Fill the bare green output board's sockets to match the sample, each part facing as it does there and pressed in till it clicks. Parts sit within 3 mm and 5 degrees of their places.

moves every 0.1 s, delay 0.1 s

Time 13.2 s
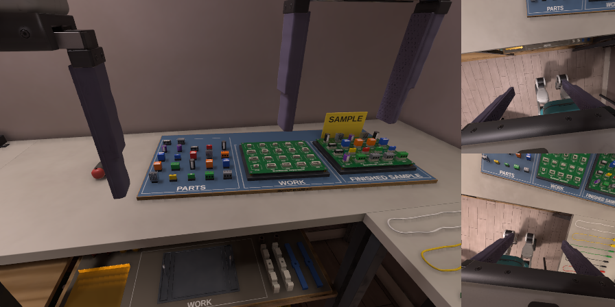C530 R534529316500600500599500517128e588480268 L456537291500600500599500517128e401484242 E490530

hold
B500500504
B500500513
B500500526
R499500500 B500500538
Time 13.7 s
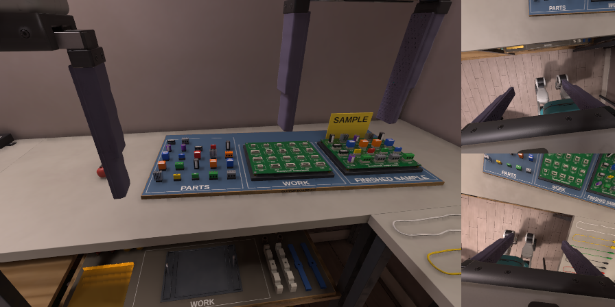C530 R534529316500600500599500517128e588480268 L456537291500600500599500517128e400484242 E490530

L499500500 B500500549
R499500500 B500500559
L499500499 B500500566
R499500500 B500500571
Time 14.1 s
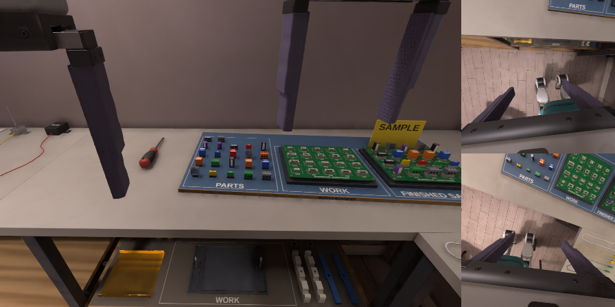C530 R534529316500600500599500517128e588480268 L456537291500600500599500517128e400485242 E490530

B500500574
B500500574
B500500572
L500500500 B500500567
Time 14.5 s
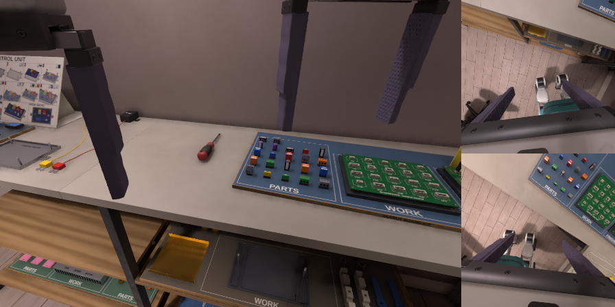C530 R533529316500600500599500517128e588480268 L456537291500600500599500517128e400485242 E490530

B500500561
B500500553
B500500543
B500500530
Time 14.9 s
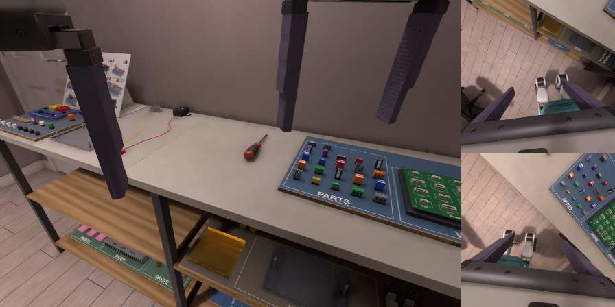C530 R534529316500600500599500517128e589480267 L456537291500600500599500517128e401485243 E490530

R501500500 L501500500 B500500518
hold
R501500500 L501500501
hold
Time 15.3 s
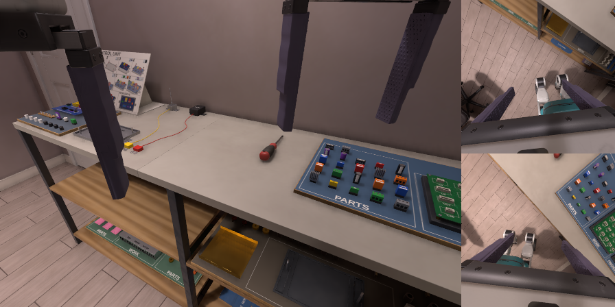C530 R534529316500600500599500517128e588480268 L456537291500600500599500517128e400485242 E490530

hold
hold
B501500500
B508500501
B521500502
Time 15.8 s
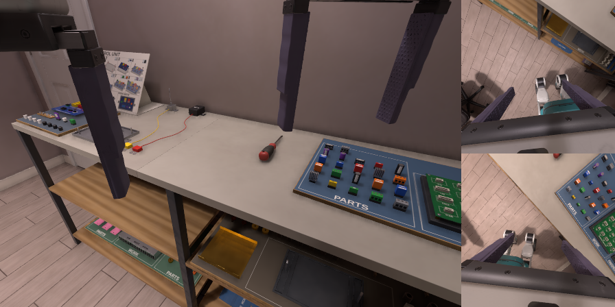C530 R534528316500600500599500517128e588481269 L456537291500600500599500517128e400485243 E490530

B534500503
B544500503
B552500504
B559500505
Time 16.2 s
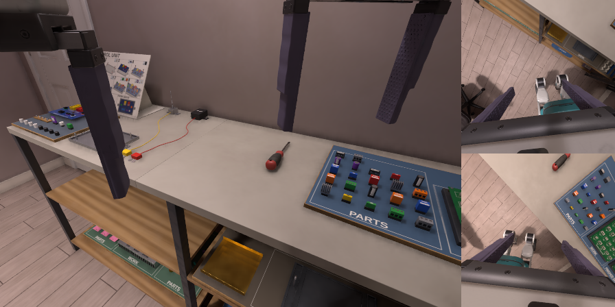C530 R534529316500600500599500517128e588480268 L456537291500600500599500517128e400485242 E490530

B562500505
B563501505
B560501505
B555500505
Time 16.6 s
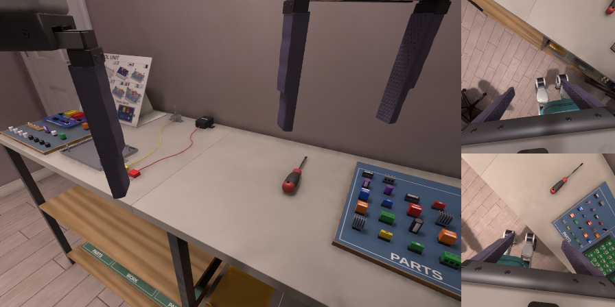C530 R534529316500600500599500517128e588480268 L456537291500600500599500517128e401484242 E490530

B548500504
B539500503
B528500502
B515500502
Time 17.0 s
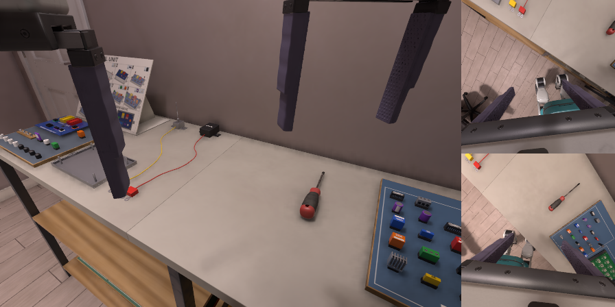C530 R534529316500600500599500517128e588480268 L456537291500600500599500517128e401484242 E490530

B504500498
B499500487
B499500473
L501500501 B500500459
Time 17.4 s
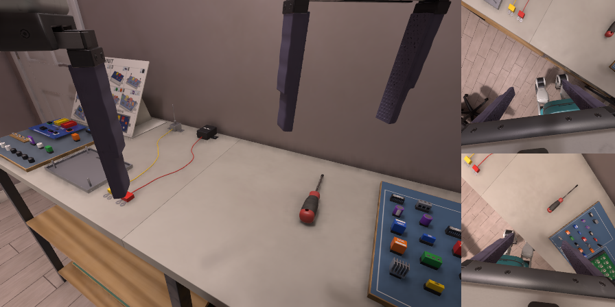C530 R534529316500600500599500517128e588480268 L456537291500600500599500517128e401485242 E490530

R501500500 B500500447
R502500499 L501500500 B500500437
B500500432
B501500430
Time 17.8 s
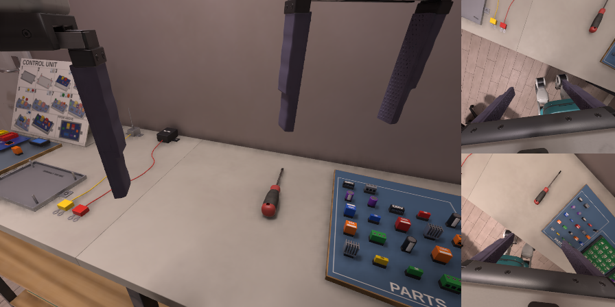C530 R534529316500600500599500517128e589481268 L456537291500600500599500517128e401484242 E490530

B501500431
B500500436
B500500444
B500500454
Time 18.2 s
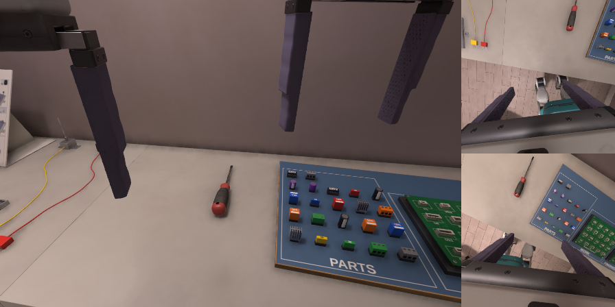C530 R534529316500600500599500517128e589481268 L456537291500600500599500517128e401484242 E490530

R499500501 B500500467
B500500482
R499500500
R498500500 L499500500
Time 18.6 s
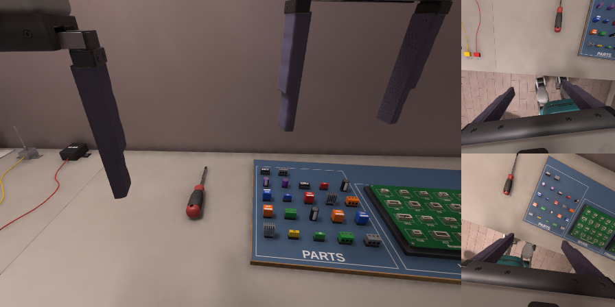C530 R534529316500600500599500517128e589481268 L456537291500600500599500517128e401484242 E490530

hold
hold
hold
E493501
E471504
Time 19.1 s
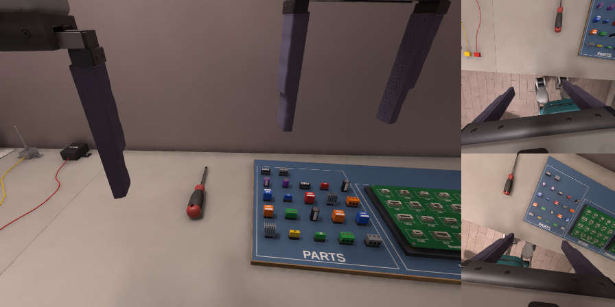C530 R534529316500600500599500517128e588480268 L456537291500600500599500517128e401484242 E490530

E439508
E410512
E397513
E405512
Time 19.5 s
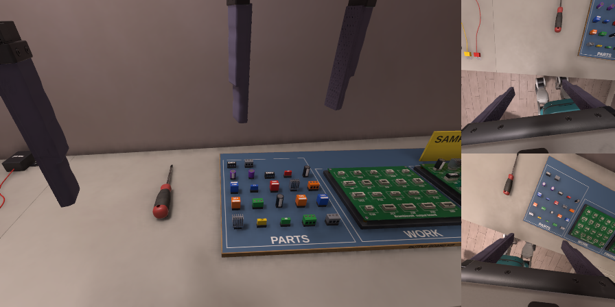C532 R509528322500600500590500543128e574480290 L441536277500600500590500543128e400484215 E475532

E432509
hold
hold
hold
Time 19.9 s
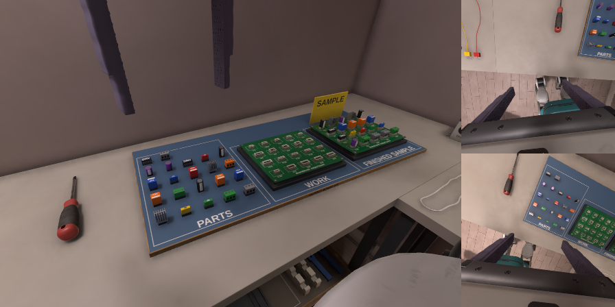C534 R482527321500600500575500566128e553479309 L429536259500600500575500566128e408483188 E458534

hold
hold
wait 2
R500498500 L500498500
R500493500e500493500 L500493500e500493500
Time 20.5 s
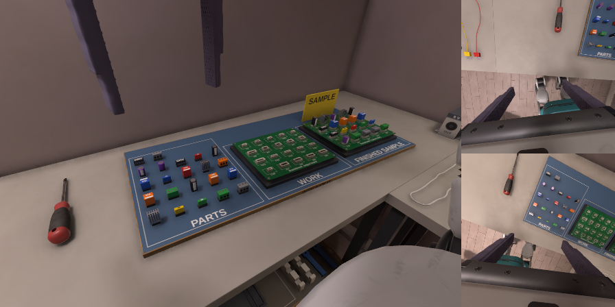C534 R481527321500600500574500567128e553479310 L429535258500600500574500567128e408483187 E458534

R500486500e500485500 L500486500e500485500
R500481500e500480500 L500481500e500480500
R500476500e499479500 L500476500e501479500
R500475500e499479499 L500475500e501479501
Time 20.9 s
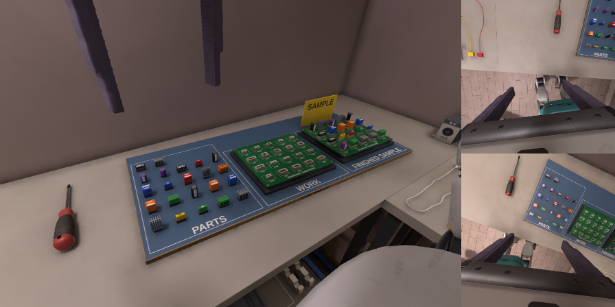C534 R481526321500600500574500567128e552479310 L429535258500600500574500567128e408483187 E458534

R500478500e499480500 L500478500e500480500
R500480500e500480500 L500480500e500480500
R500481500e501480500 L500480500e500480500
R500481500e501480500 L500481500e500480500
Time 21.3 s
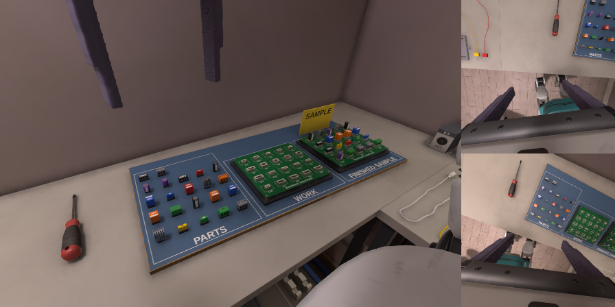C534 R481525321500600500574500567128e552480309 L429534258500600500574500567128e409484187 E458534

R500480500e500480500 L500481500e500480500
R500480500e500480500 L500480500e500480500
R500480500e500480500 L500480500e500480500
R500480500e500480500 L500480500e500480500
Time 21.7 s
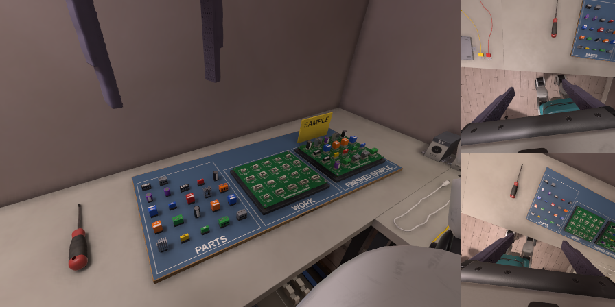C534 R481525321500600500574500567128e552478309 L429534258500600500574500567128e409482187 E458534

R500481500e500480500 L500481500e500480500
R500483500e501480501 L500483500e499481500
R500488500e502482502 L500488500e498482499
R500494500 L500494500
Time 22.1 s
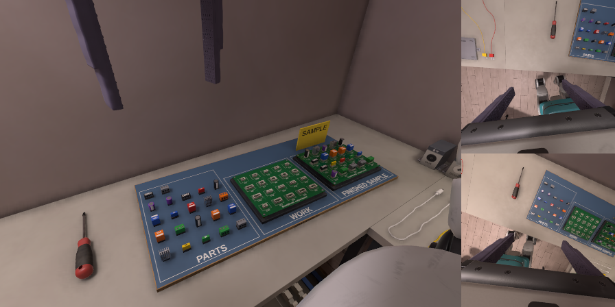C534 R481527321500600500574500567128e553480310 L429536258500600500574500567128e408483187 E458534

hold
hold
hold
hold
hold
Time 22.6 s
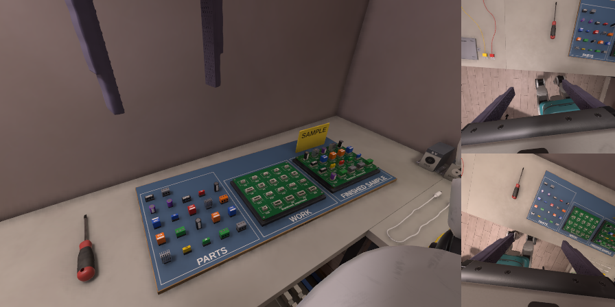C534 R481527321500600500574500567128e553479310 L429536258500600500574500567128e408483187 E458534

B500500509
B500500525
R499500499 L499500499 B500500540
B500500546
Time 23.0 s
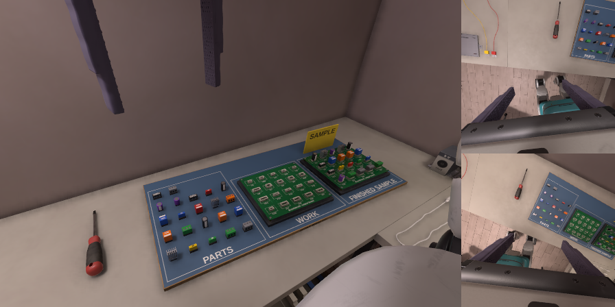C534 R481527321500600500574500567128e553479310 L429536258500600500574500567128e408483187 E458534

B500500541
B500500526
hold
R501500501
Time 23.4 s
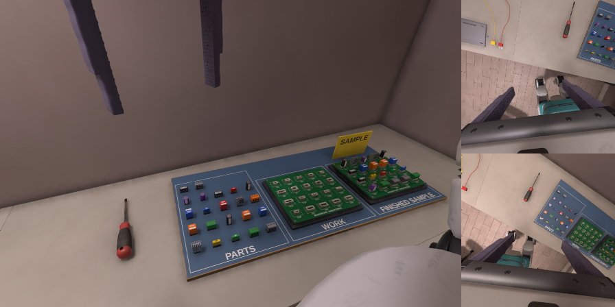C534 R481527321500600500574500567128e553479310 L429536258500600500574500567128e408483187 E458534

R501500501
hold
L500500500
hold
hold
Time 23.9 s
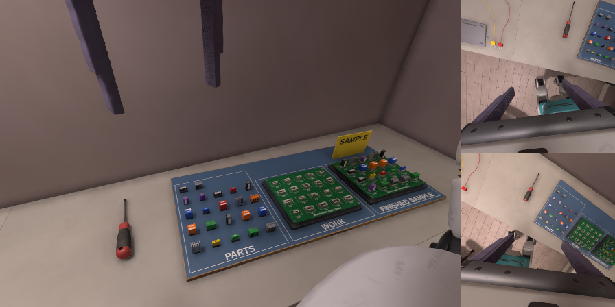C534 R481527321500600500574500567128e553479310 L429536258500600500574500567128e408483187 E458534

R502503503500504500460e502504505
R504508507500509500460e504509511
R507515514500515500460e507514517
R509521520500519500500e510516518
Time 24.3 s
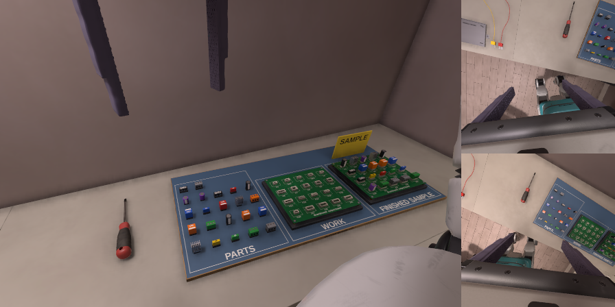C534 R483530324500600500582500557128e555482314 L429535258500600500574500567128e408483187 E458534

R512527525500522500500e513519520
R514530527500524500500e515519517
R514532528500525500460e515520516
R514532529500525500460e514522515
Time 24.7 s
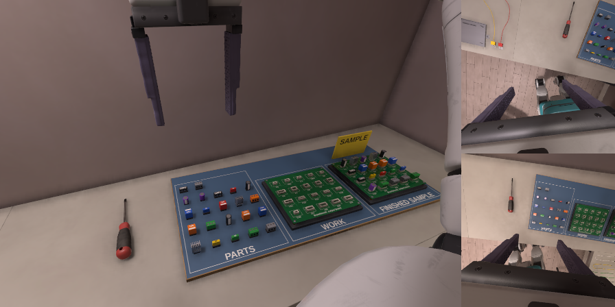C534 R488544335500600500597500524088e561491322 L429536258500600500574500567128e408483187 E458534

R514533529500524500460e513521513
R514534528500524500460e513523514
R514535528501524500460e512522513
R514537529501525500470e511523512
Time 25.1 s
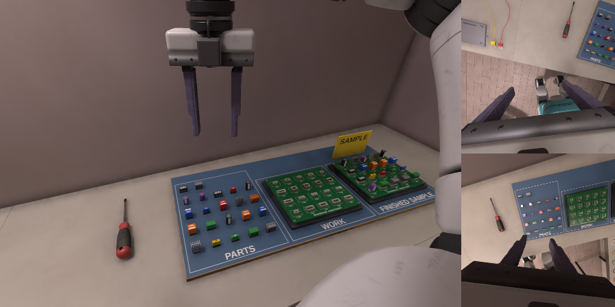C534 R495559348500600500599500486048e566501328 L429536258500600500574500567128e408483187 E458534

R514537529500525500500e510526512
R514538529500524500500e509529512
R514539529501524500500e509526509
R514540528501525500500e508526508
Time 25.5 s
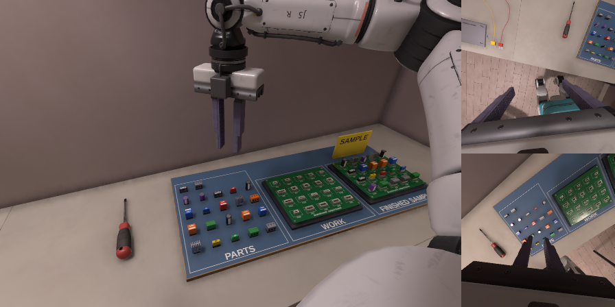C534 R501576361500600500587500451030e570513333 L429535258500600500574500567128e408483187 E458534

R514541528500525500500
R514542529500524500500
R514542529501524500500e503522506
R514543528501524500500
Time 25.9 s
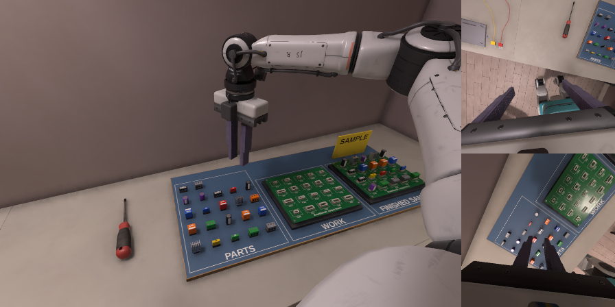C534 R507594373500600499562499422030e572523336 L429535258500600500574500567128e408483187 E458534

R514541526501523500500
R512535523501521500500
R508526518501516500500
R505517512501511500500e499512502
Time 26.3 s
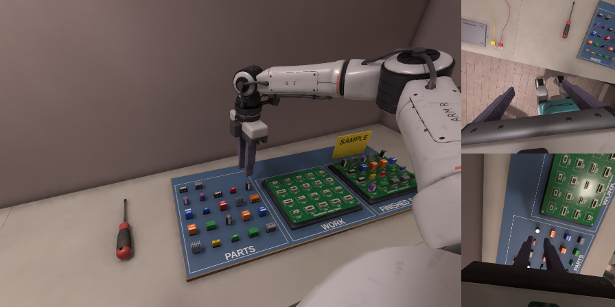C534 R512610384500600500535500406030e570529338 L429536258500600500574500567128e408483187 E458534

R502508506e501510501
R501503502500501500500e500502500
hold
hold
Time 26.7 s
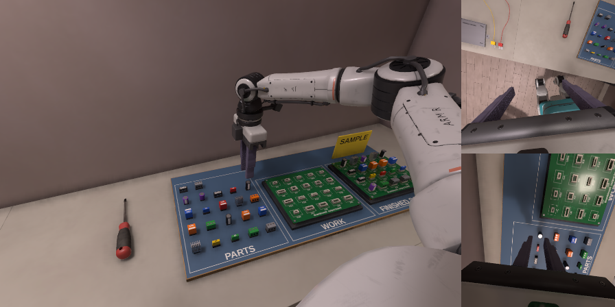C534 R513612385500600500530500405030e570531338 L429535258500600500574500567128e408483187 E458534

R502509498
R504520496
R503524497
R502523498
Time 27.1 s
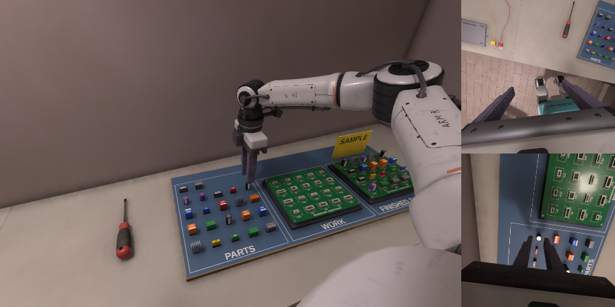C534 R514619384500600500531500405030e571533338 L429535258500600500574500567128e408483187 E458534

R501519499500500501500
R500513500
R500507500
hold
